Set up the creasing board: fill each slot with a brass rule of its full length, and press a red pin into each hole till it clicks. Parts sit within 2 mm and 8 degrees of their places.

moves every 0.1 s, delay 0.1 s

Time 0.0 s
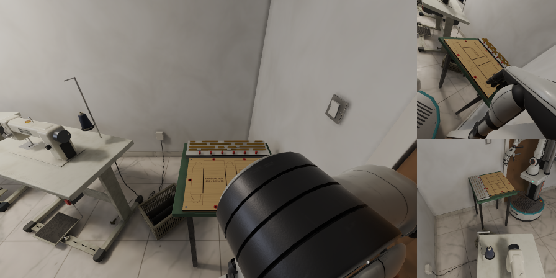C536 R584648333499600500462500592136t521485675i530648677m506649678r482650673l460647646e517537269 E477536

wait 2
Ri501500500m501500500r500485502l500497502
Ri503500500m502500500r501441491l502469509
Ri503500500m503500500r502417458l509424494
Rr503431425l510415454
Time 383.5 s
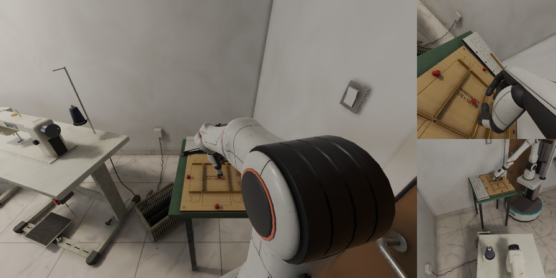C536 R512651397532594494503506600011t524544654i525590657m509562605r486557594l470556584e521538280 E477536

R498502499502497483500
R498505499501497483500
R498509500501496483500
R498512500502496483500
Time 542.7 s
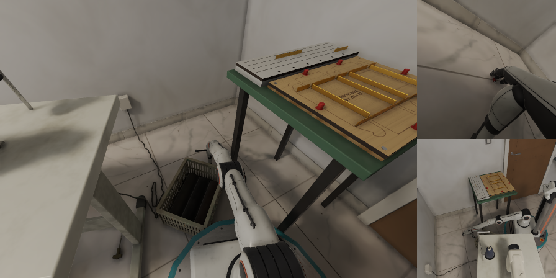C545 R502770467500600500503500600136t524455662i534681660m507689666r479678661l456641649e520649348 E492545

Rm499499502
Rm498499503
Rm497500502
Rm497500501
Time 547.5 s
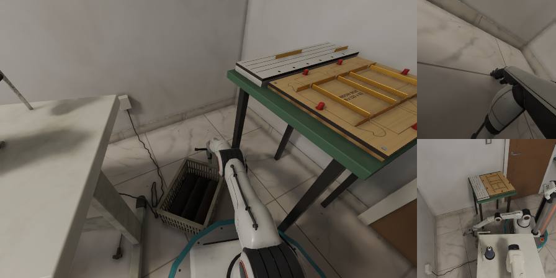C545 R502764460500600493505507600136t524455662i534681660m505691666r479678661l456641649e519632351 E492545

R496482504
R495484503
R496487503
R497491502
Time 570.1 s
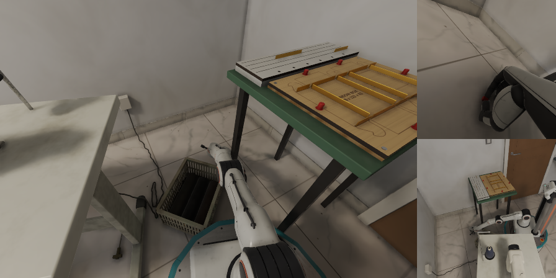C545 R523774459499600499564502577000t524550655i526580656m509561597r486557586l470558578e520646349 E492545

R500490500
R500488500m500501497r499501497l500501498
R500486500
R500484499t501504498m500501499r499502498
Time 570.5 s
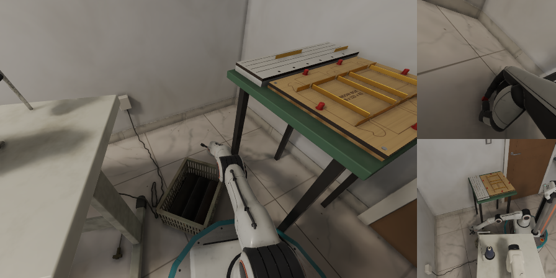C545 R523769459499600499564501577000t524550655i526580657m509562592r486558582l469559575e520639350 E492545

R501482499
R501487500
R500495499499500500500
hold
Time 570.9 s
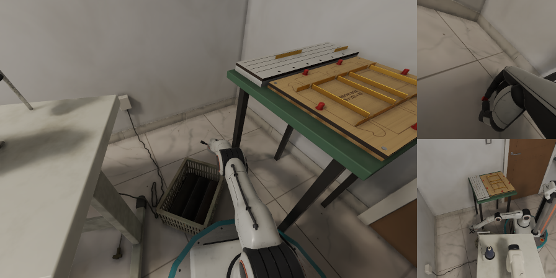C545 R523764459499600499564501577000t524550654i526580657m509563592r485560581l469559574e520633351 E492545

R500499500
R500498500
R497495501500499501500
R492491503
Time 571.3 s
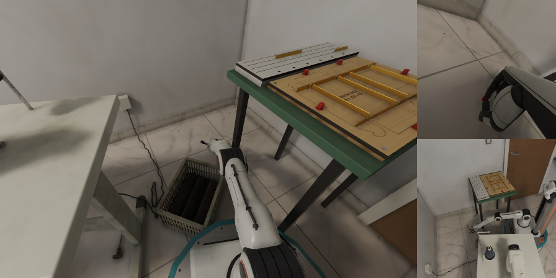C545 R523764459499600498563502577000t524550654i526580657m509563592r485560581l469559574e520632352 E492545

R486484504499498501500
R481478506499496502500
R478474507499495502500
R477475505499495502500
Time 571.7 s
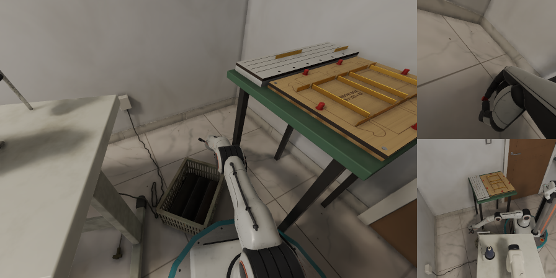C545 R517757461497600498561504579000t524550654i526580657m509563592r485560581l469559574e518629352 E492545

R476475505499495503500
R476474505499495503500
R476474504499495503500
R476475503500494503500
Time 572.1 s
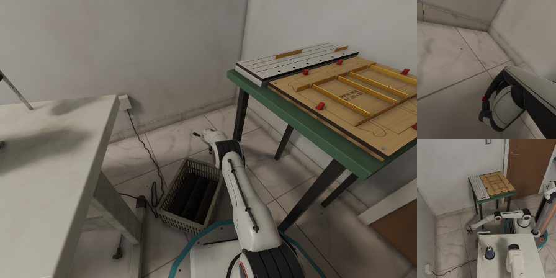C545 R505745463494600496553507584000t524550654i526580657m509563592r485560581l469559574e514620351 E492545

R475474503500493503500
R475473503500493502500
R475473502500492502500
R475474501500492502500
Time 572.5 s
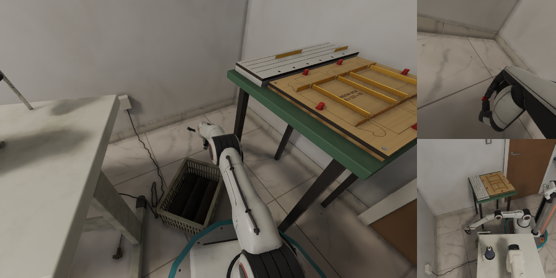C545 R494734464491599495544508589000t524550654i526580657m509563592r485560581l469559574e511612350 E492545

R476474501501492502500
R476474500501492502500
R476473499501492502500
R477473497501491502500
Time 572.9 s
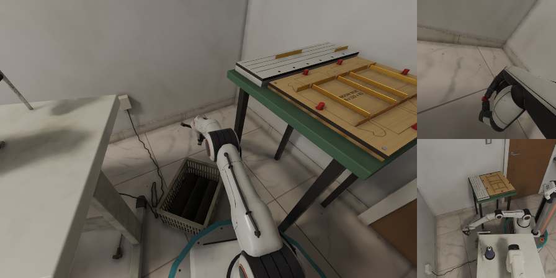C545 R484725465490599495534508594000t524550654i526580657m509563592r485560581l469559574e510606349 E492545

R478472496501491502500
R480473494500492501500
R481472491500492501500
R483473489500492501500
